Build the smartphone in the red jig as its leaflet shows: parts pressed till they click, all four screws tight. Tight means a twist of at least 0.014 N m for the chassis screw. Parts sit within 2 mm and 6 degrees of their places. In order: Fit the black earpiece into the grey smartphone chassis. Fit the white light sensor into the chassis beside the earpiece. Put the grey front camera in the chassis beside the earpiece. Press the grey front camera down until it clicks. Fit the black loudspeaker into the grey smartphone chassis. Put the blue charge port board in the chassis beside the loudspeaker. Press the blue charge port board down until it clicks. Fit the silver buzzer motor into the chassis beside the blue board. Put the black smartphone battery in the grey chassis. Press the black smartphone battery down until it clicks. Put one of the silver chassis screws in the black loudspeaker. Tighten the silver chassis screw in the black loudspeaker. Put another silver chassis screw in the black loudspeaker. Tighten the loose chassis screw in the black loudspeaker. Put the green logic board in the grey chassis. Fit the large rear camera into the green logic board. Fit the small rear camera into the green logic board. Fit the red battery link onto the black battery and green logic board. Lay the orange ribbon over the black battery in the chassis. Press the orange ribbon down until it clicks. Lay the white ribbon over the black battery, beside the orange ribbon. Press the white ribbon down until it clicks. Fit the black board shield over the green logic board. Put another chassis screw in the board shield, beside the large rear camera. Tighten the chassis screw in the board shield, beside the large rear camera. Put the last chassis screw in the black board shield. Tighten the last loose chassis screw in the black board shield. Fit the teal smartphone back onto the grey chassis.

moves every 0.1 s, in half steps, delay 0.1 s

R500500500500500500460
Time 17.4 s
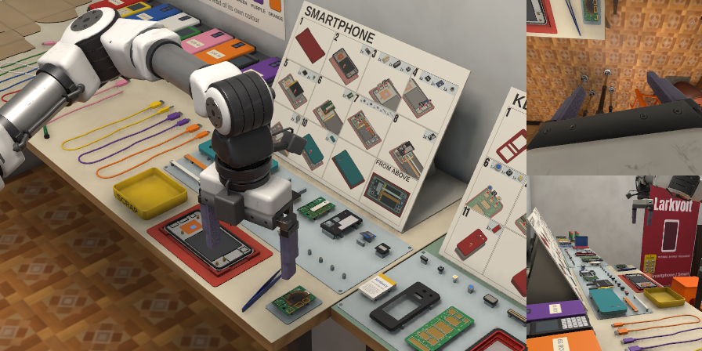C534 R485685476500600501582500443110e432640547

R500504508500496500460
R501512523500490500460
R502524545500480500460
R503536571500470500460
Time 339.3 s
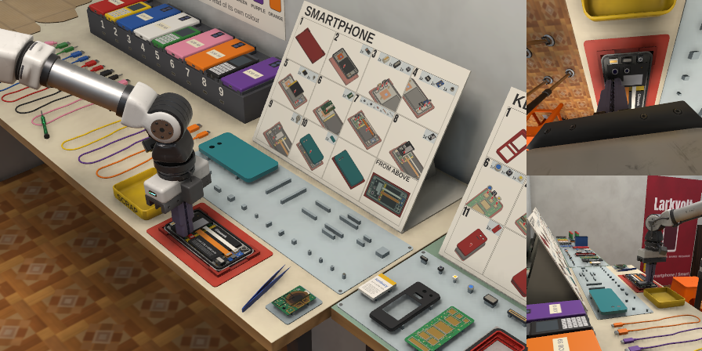C534 R453735556502600502573497568003e368644563

R493502496501618501500
R493502499501618501500
R493502499501618501500
R493502502500610500500
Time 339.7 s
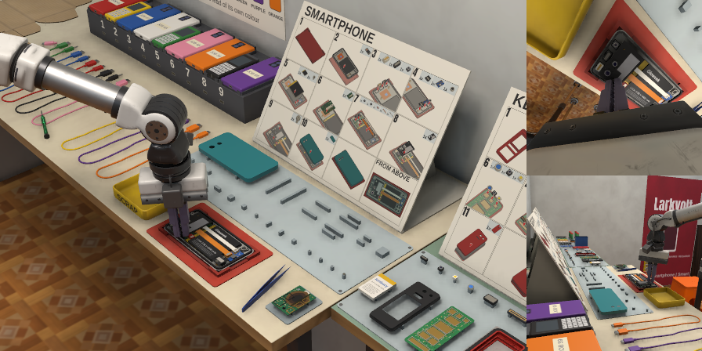C534 R451735555502600502599498483003e365646563

R496502502500572500500
hold
R500502500500506500500
hold
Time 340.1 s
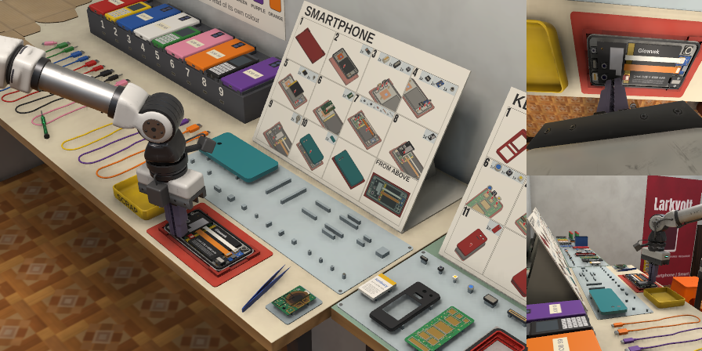C534 R450735556503600501583498444003e364646563

hold
R501502499500498500510
R501502499499498501505
hold
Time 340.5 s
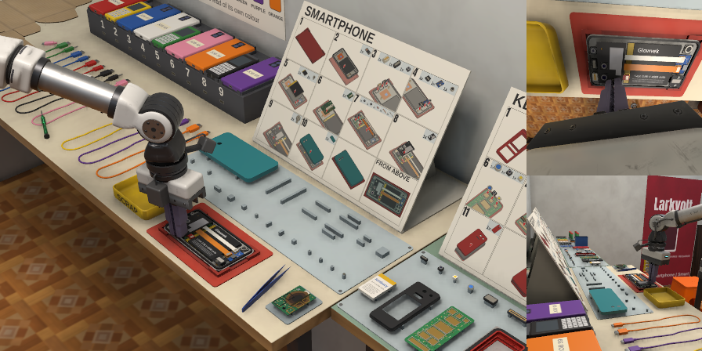C534 R450735556503600501583498444003e364646563

R501502499500500500500
R501502499500476500500
R504500498499432499500
R507500498499398499500e507502501
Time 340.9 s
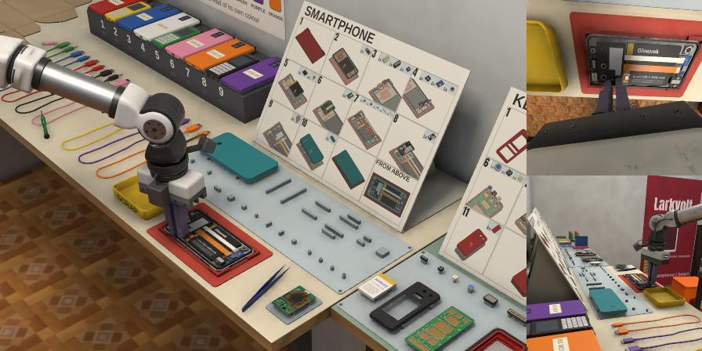C534 R451735556502600501585499448007e365646563

R508498500499384499500
R507496501499382499500
R507496504499382499500
R507500504499382499500
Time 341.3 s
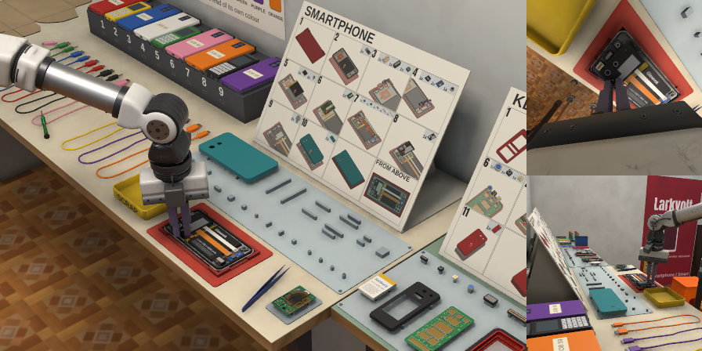C534 R452734555502600502598498520007e366645563

R506500505499384499500
R503502506499384499500
R502504507499384499500
R503506506499406499500
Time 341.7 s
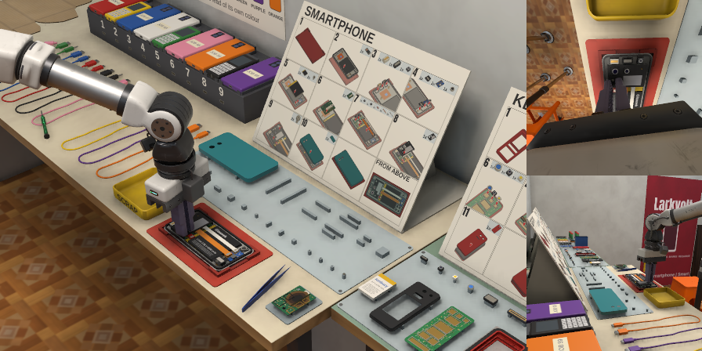C534 R453734556501600502553498584007e368644563

R502504504499450499500
R501502501500484500500
hold
hold
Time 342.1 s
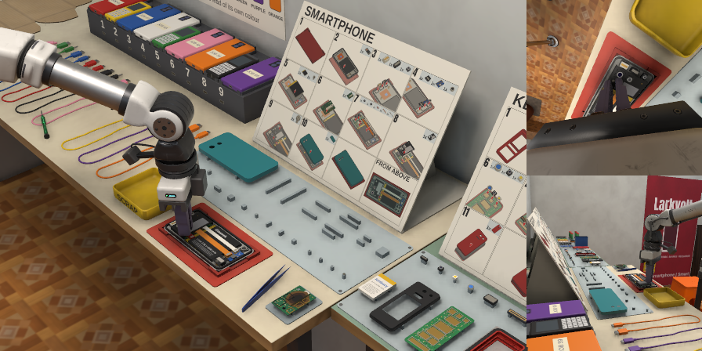C534 R453735557500600502513498599007e369644563

R501502501500502500497
hold
hold
hold
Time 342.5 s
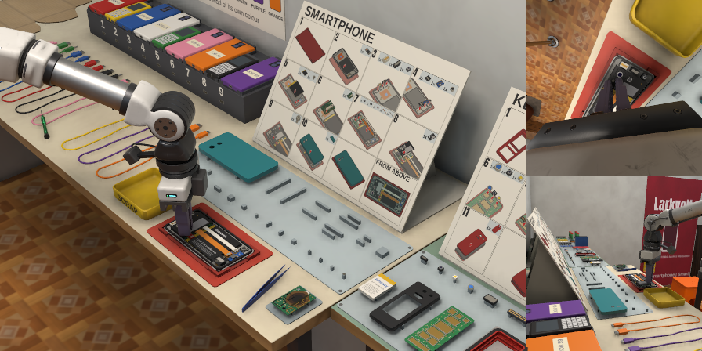C534 R453735557500600502514498599007e370643563

hold
hold
hold
hold
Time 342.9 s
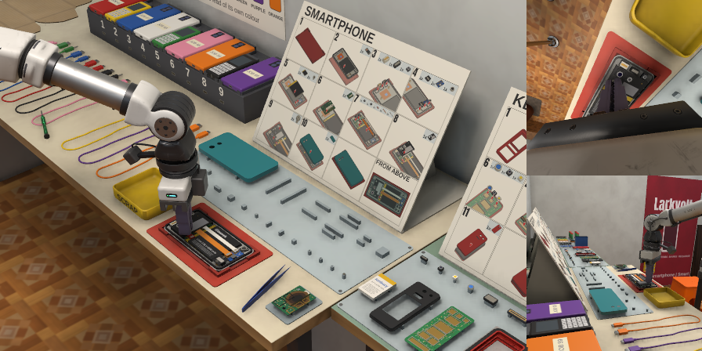C534 R453735557500600502513499599003e370643563

R500502500501508499507
R500502497501546499500
R500502494500588500500
R498502493501614501500
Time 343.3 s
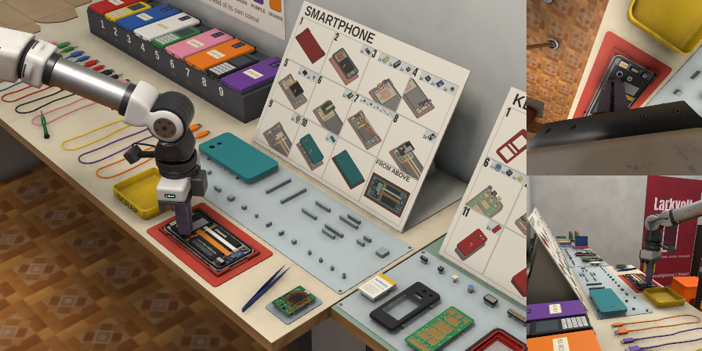C534 R453735557501600502524498597003e369644563

R497502494501618501500
R494502495501618501500
R494502495501618501500
R494502497500620500500
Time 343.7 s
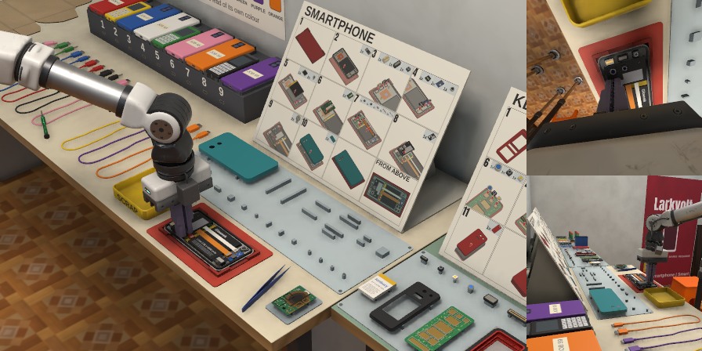C534 R453735556501600502585498552003e368645563

R494502497500618500500
R493502499500618500500
R494502500503610500500
R497502500501572501500
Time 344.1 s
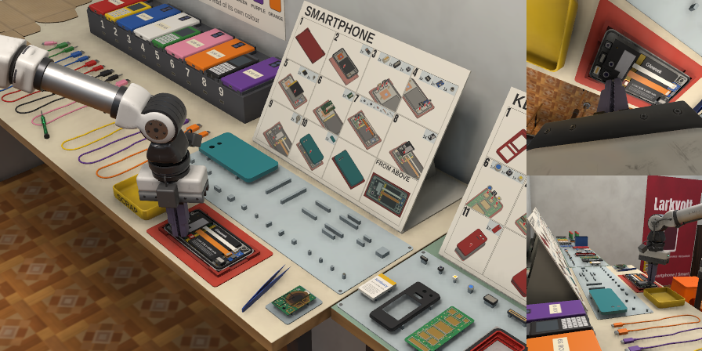C534 R451735555502600501596498473003e365646563

R500502500500530500500
hold
hold
R501502499500500500510
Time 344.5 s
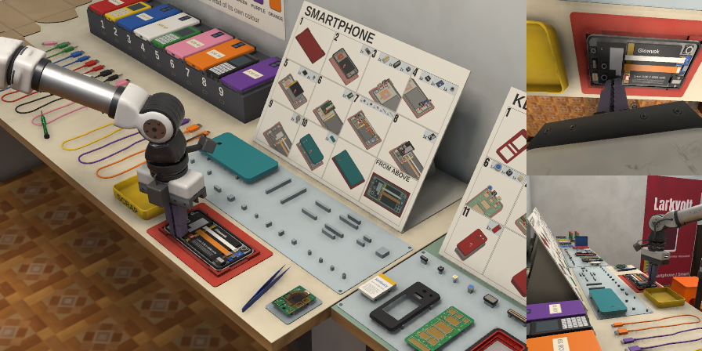C534 R451735556502600501583499444003e364647563

hold
hold
hold
hold
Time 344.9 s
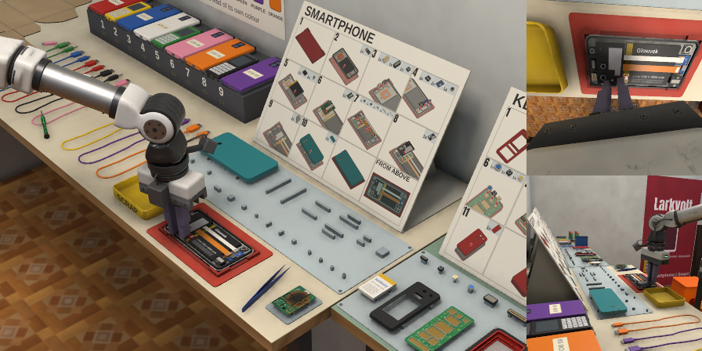C534 R451735555502600501583499444013e365647563

hold
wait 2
R503500500499454499497
R506498500499410499500
R507496498497384500500
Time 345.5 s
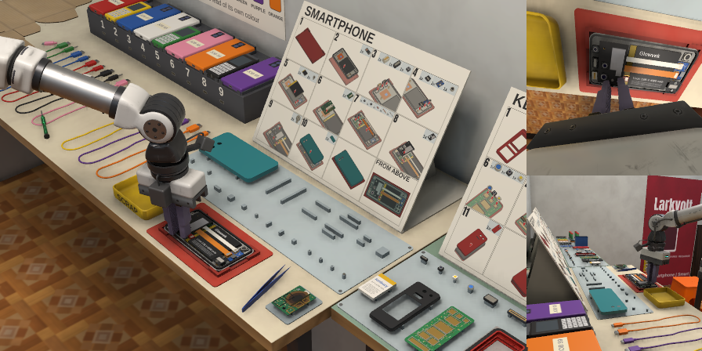C534 R451735555503600501592498461012e364647563

R508498500497384500500
R507498501499382499500
R506500505500382500500
R506500505500382500500
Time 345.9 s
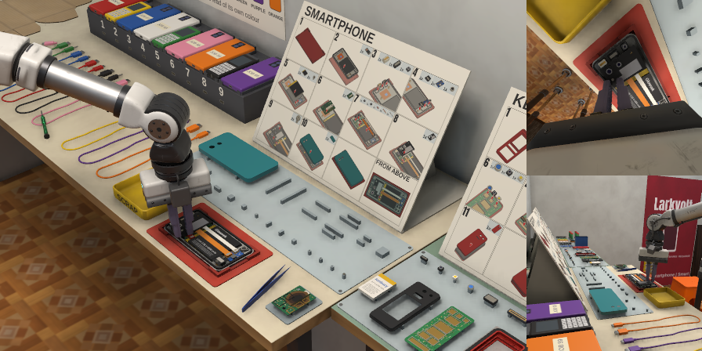C534 R453734556502600502588498548010e367644563

R506500505499384499503
R503502506499384499500
R502504507499390499500
R500504506499428499500
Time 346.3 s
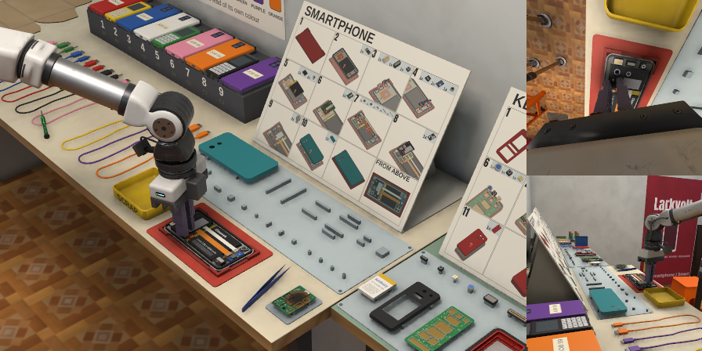C534 R453735557500600502536498593011e369643563

R500502503500470500497
R501502501500494500500
hold
R501502501501500499497
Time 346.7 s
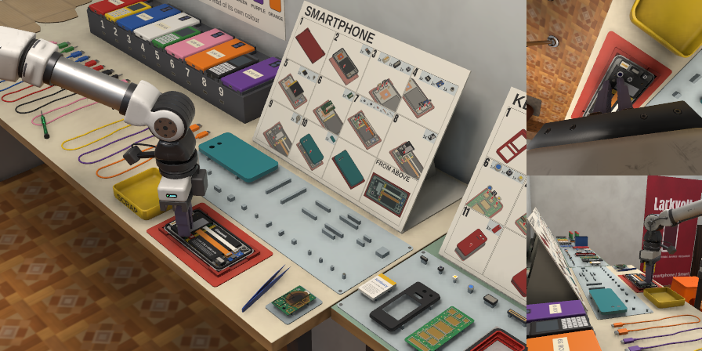C534 R453735557500600502513498599010e370643563

hold
R500502500500502500500
hold
hold
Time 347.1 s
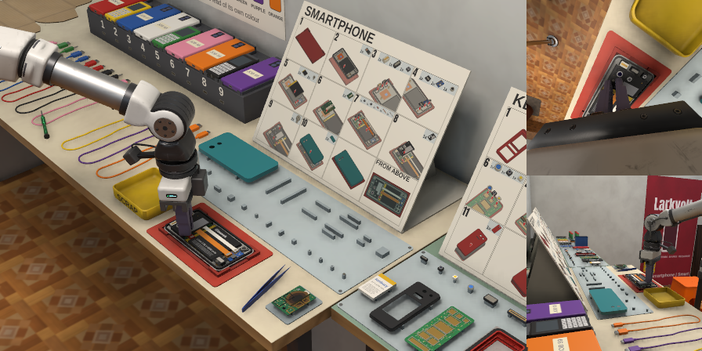C534 R454735557500600502514498599007e370643563

R500502500500500500497
hold
hold
hold
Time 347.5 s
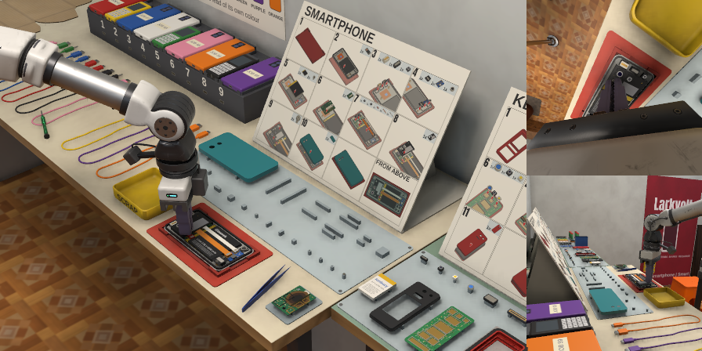C534 R454735557500600501513499599003e370643563

R500502500500508500500
R499502499500546500507
R498502496503588500500
R497502494503614500500
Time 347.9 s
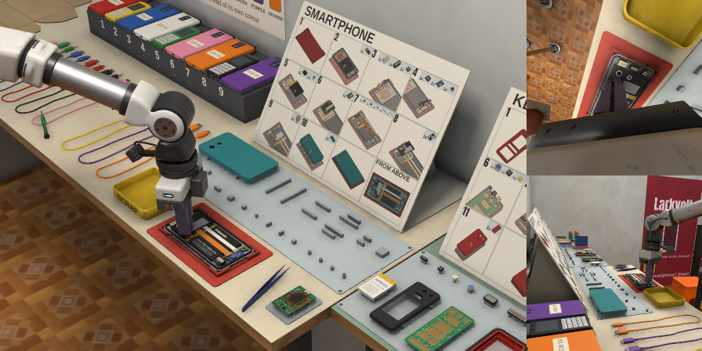C534 R453735557500600501532499595003e370643563

R495502493501618501500
R494502495501620501500
R493502496501618501500
R494502497501618501500
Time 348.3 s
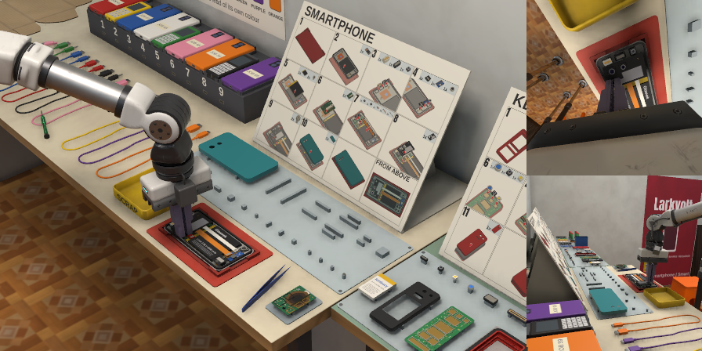C534 R452735556502600502591498542003e368645563

R493502499501618501500
R493502502501618501500
R493502502500610500500
R496502502500572500500
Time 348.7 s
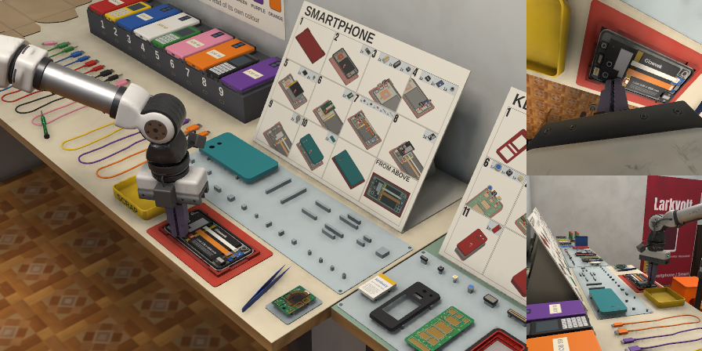C534 R451735555502600501593498464003e365646563

R500502500500530500500
hold
hold
R503502500500500500510
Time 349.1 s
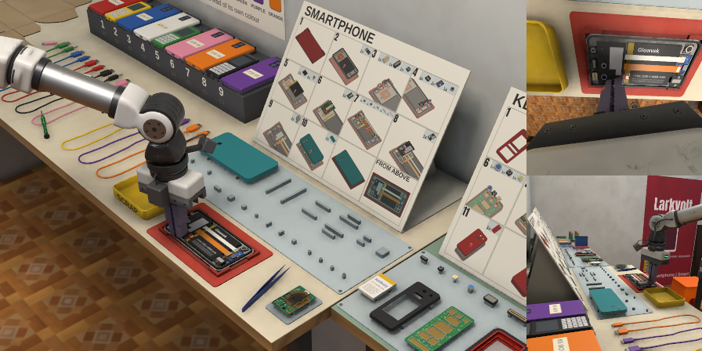C534 R450735556502600501583499444003e364646563

R503502500500500500505
hold
hold
R503502500499492499500
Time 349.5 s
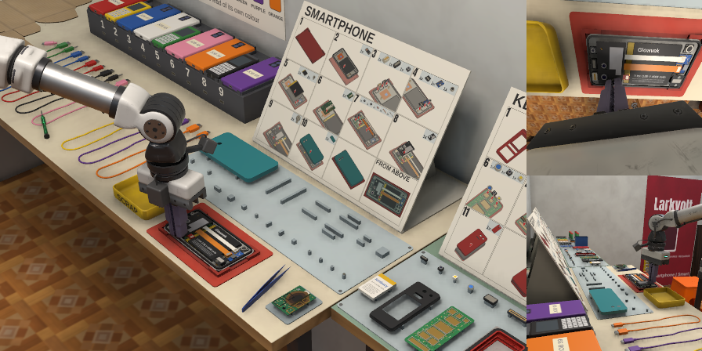C534 R451735555502600501582499443007e365646563

R503500500499454499500
R507500498499412499500
R507498498499386499500
R508496500499382499500
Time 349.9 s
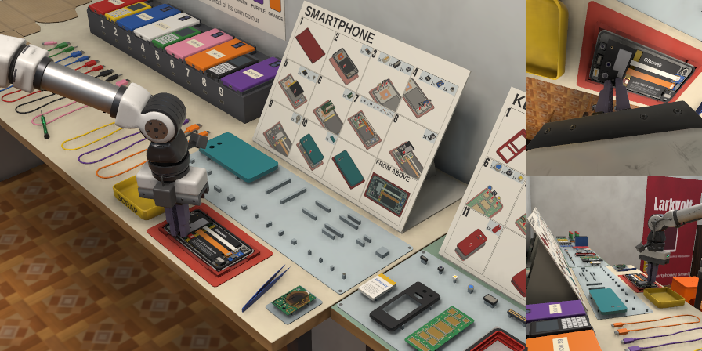C534 R451735555502600501598498479007e365646563

R506498503499382499500
R507500504499384499500
R506500505499384499500
R506500505499382499500
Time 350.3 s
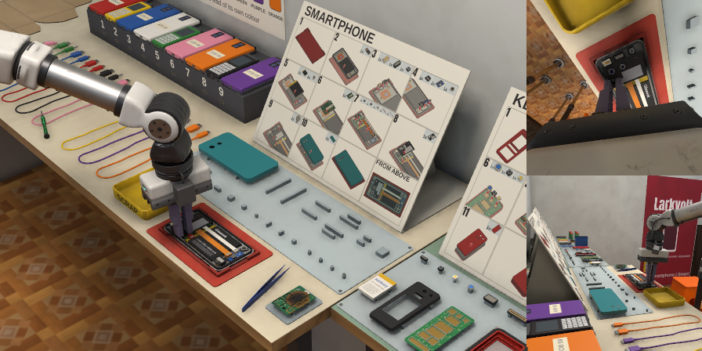C534 R453734556502600502582498557007e367644563

R503502506497382500500
R503504506497390500500
R502504504500428500500
hold
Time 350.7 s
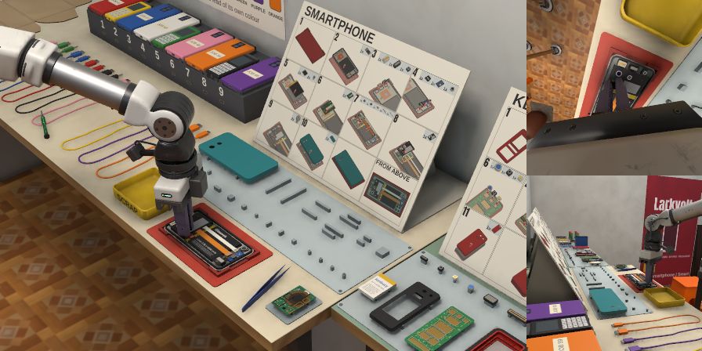C534 R453735557500600501519499598007e370643563

R501502501
R501502501500500500500
hold
hold
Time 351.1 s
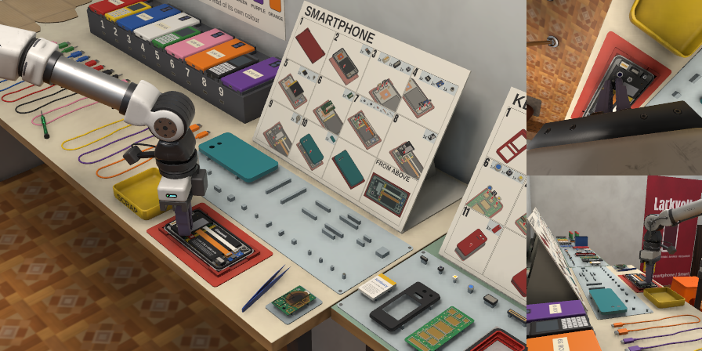C534 R453735557500600502513498599007e370642563

R500502500500502500497
hold
hold
hold
hold
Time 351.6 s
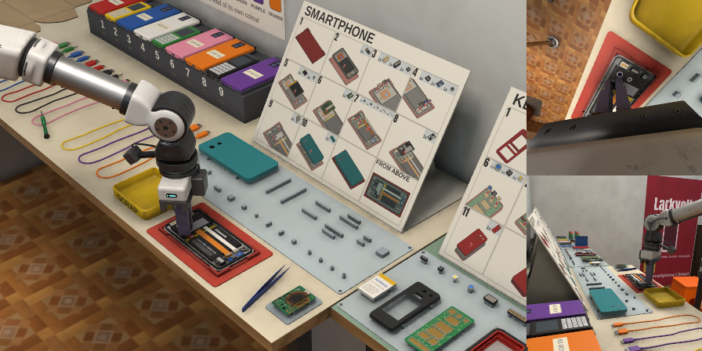C534 R453735557500600502514498599003e370642563

hold
hold
hold
R501502499501524499507
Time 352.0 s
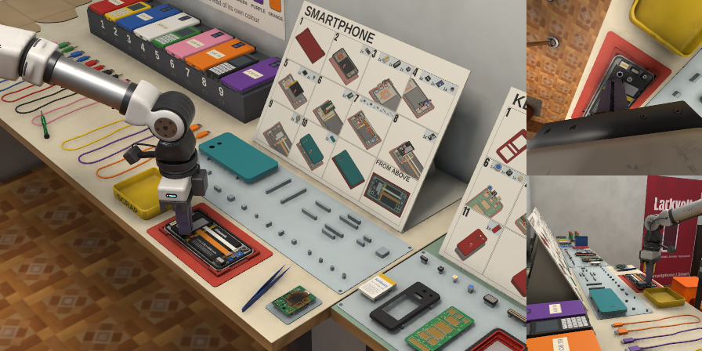C534 R453735557500600502514498599003e370642563

R500502497501566499500
R500502494500602500500
R497502494501616501500
R495502493501618501500
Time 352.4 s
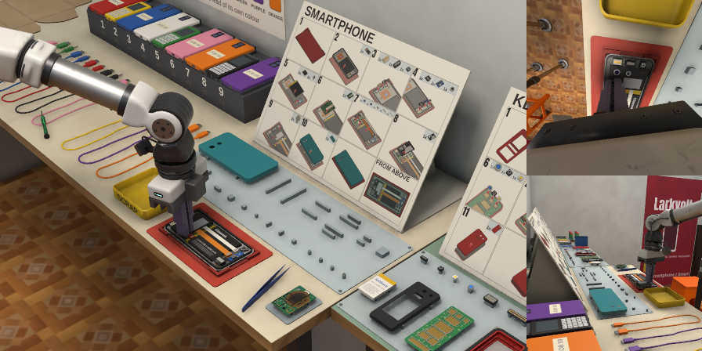C534 R453735556501600502558498581003e369643563

R494502495503618500500
R493502496501620501500
R493502499501618501500
R493502499501618501500
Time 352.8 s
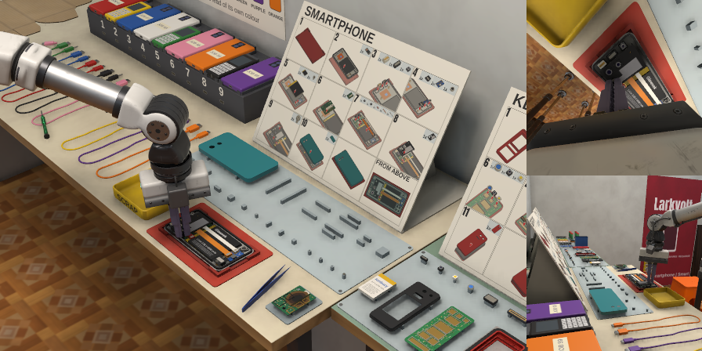C534 R452735555502600502599498513003e367645563

R493502502501616501500
R496502502500594500500
R499502501500550500500
hold
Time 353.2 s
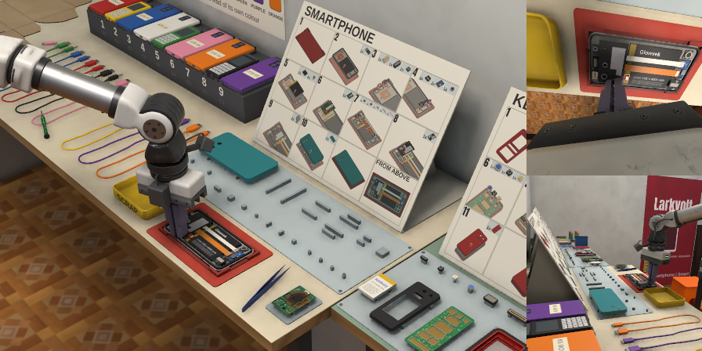C534 R450735555502600500583498445003e364646563

hold
R503502500500500500510
R503502500500500500505
hold
hold
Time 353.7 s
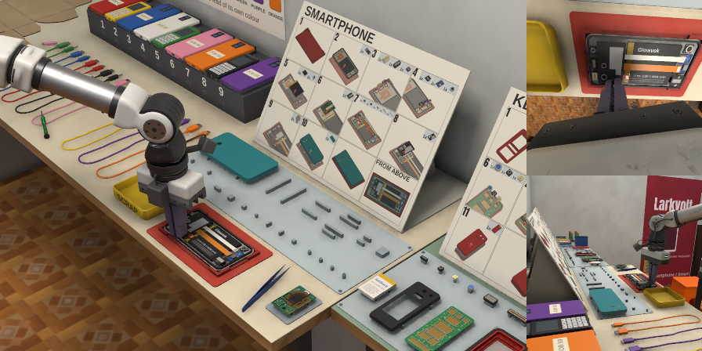C534 R451735555502600501583499444007e365646563

R501502501499492499500
R503500500499454499500
R507500498499412499500
R507498498499388499500
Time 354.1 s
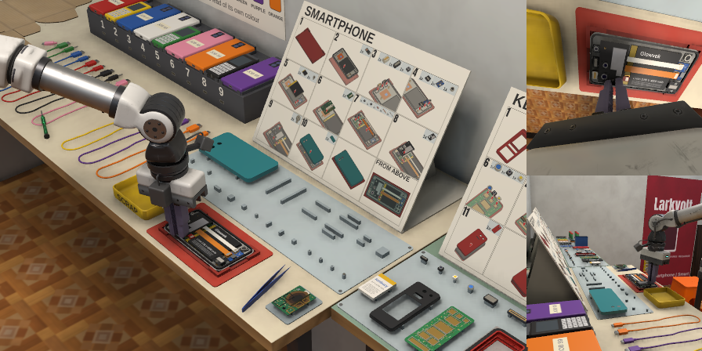C534 R451735555502600501595498470007e365645563

R508496500499382499500
R507498504499382499500
R507500504499382499500
R506500505497384500500
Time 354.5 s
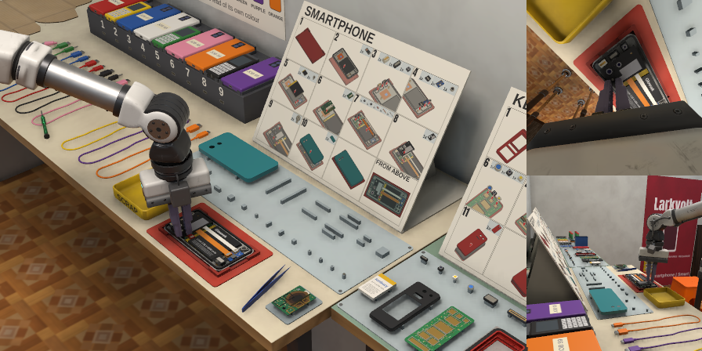C534 R452734556502600502592497539007e367644563

R504500504497384500500
R503502506499382499500
R502504507500390500500
R502504507500428500500
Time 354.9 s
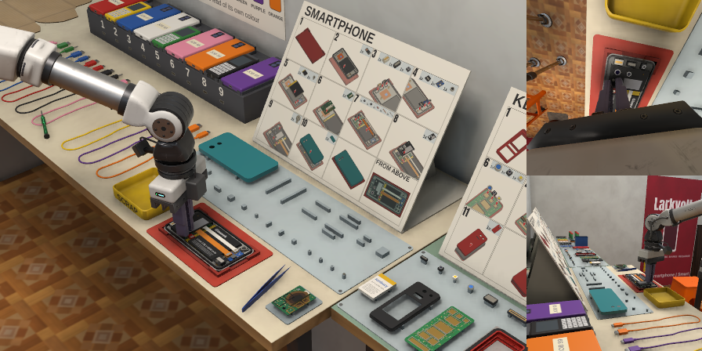C534 R453735557501600502535498594007e369642563

R501502501500470500500
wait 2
R500504500500500500497
hold
R500506500
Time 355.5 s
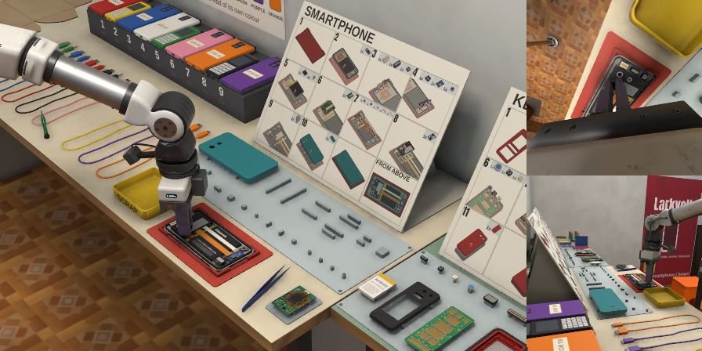C534 R453735557500600502514498599007e370642563

R501506499500508500500
R500506497500546500500
R500506494500588500500
R497506494500612500500
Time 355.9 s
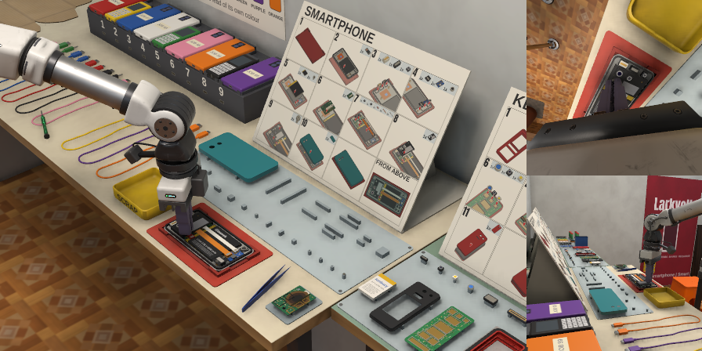C534 R453735557500600502532498595003e370642563

R495506493501618501507
R493506496501618501500
R493506496500620500500
R493506499500620500500
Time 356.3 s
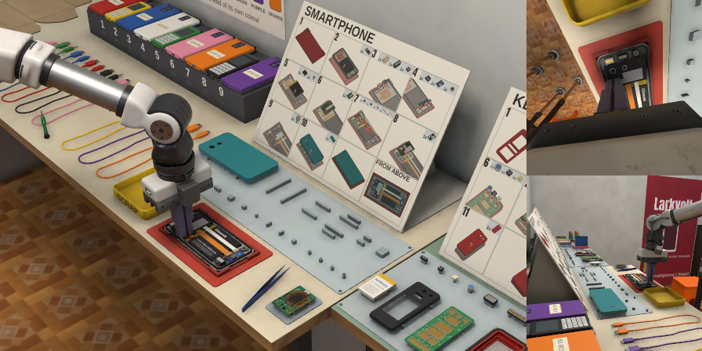C534 R453735556501600502585498552003e368643563

R493506499501618501500
R493506502501618501500
R493506502501612501500
R497506500500574500500
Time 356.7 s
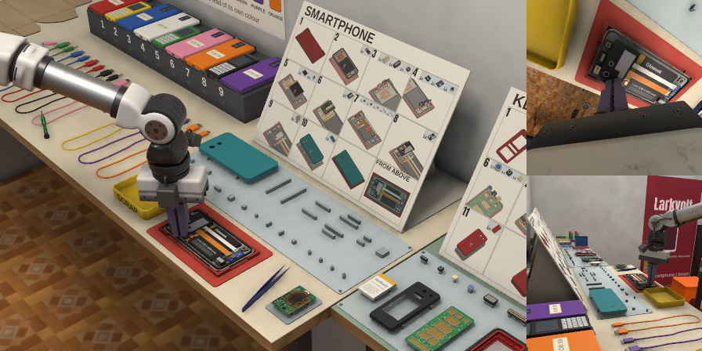C534 R451735555502600502597498474003e366645563

R499506499500532500500
hold
hold
R501504499499502501510
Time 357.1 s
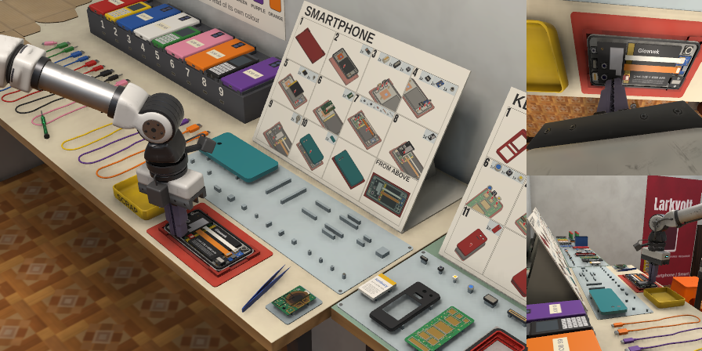C534 R451735556503600501583498445003e364646563

R501502499499502501505
hold
R501502499499494499500
R504502498499456499500
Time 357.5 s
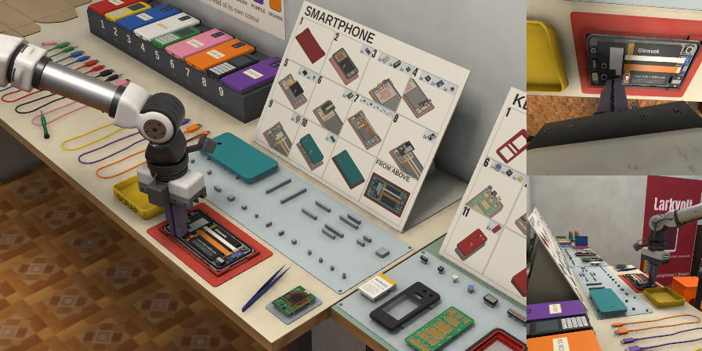C534 R451735556502600501583499444007e365645563

R507500498499414499500
R507498498499388499500
R507496501499382499500
R506498503499382499500
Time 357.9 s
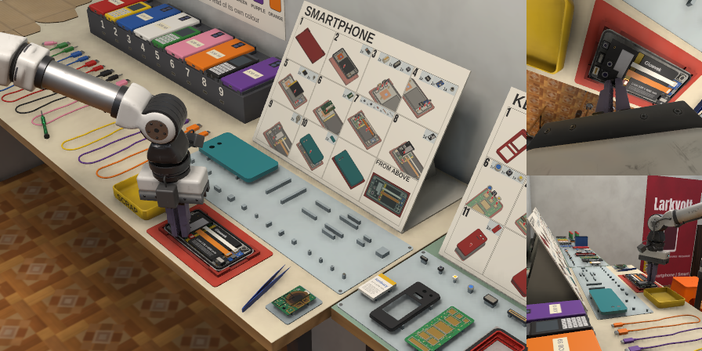C534 R452735555502600501599498489006e366644563

R507500504499384499500
R507500504499384499500
R506500505499382499500
R503502506499382499500
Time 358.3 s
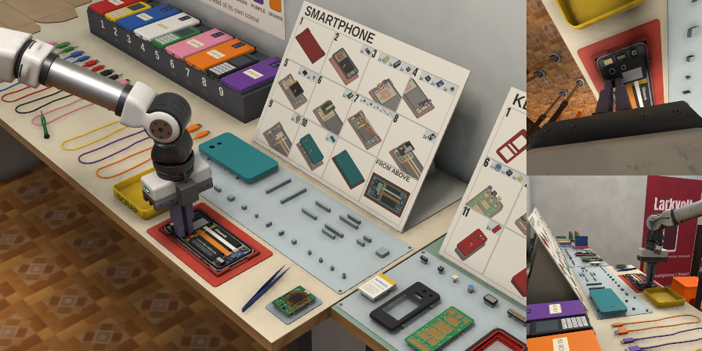C534 R453734556501600502569498572006e369642563

R502504507499390499500
R500504506499428499500
R500502503
hold
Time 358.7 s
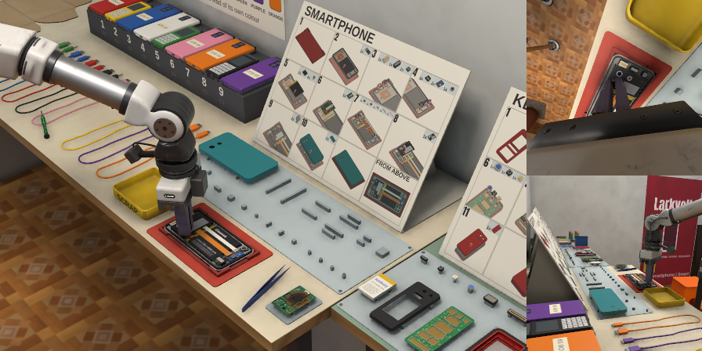C534 R453735557500600502516498599006e370641563

R500502500500500500500
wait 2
R500504500500500500497
hold
R500506500
R500506500500508500500
R501506499501546501500
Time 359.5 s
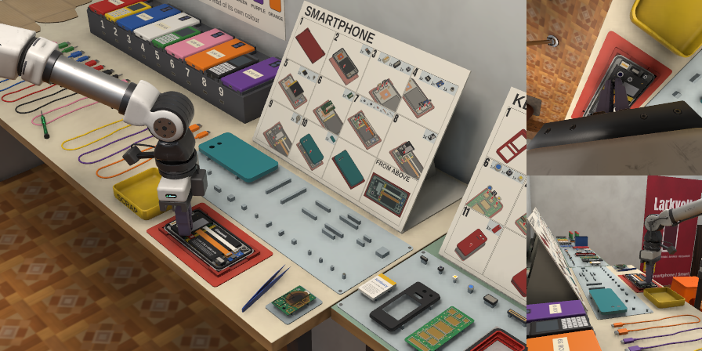C534 R453735557501600502514498599003e370642563

R500506494501588501500
R497506494501612501500
R494506495500618500500
R494506495500618500507
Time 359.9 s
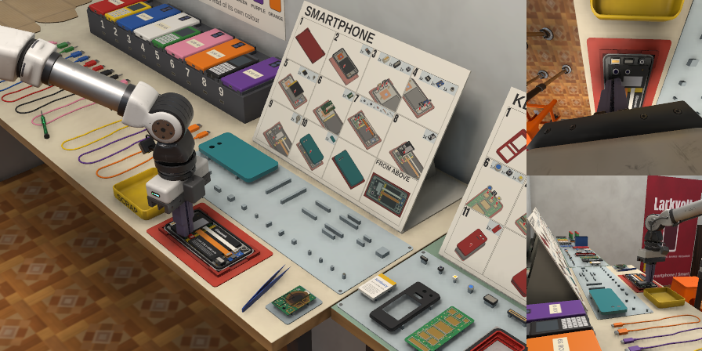C534 R453735556501600502566498575003e369642563

R494506495501618501500
R494506497501618501500
R493506499501620501500
R493506502500620500500
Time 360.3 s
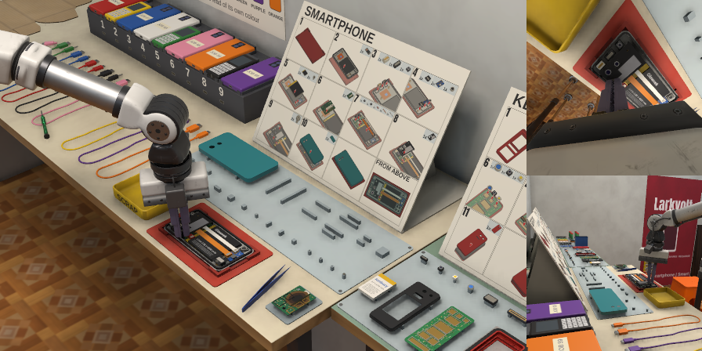C534 R451735555502600502600498494003e366644563

R494506500500612500500
R497506500500572500500
R499506499500532500500
hold
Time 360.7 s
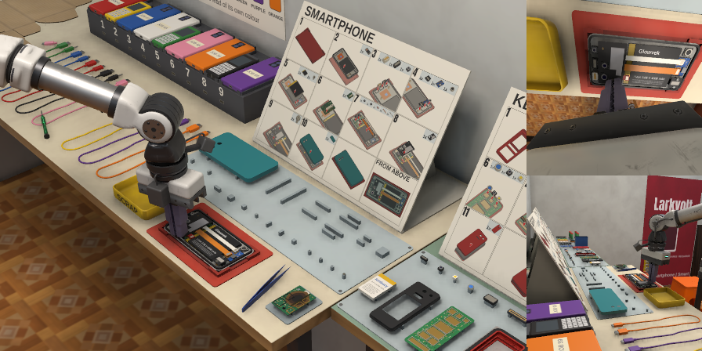C534 R451735556503600501584498445003e364645563

hold
hold
R501504499499500501510
R501502499
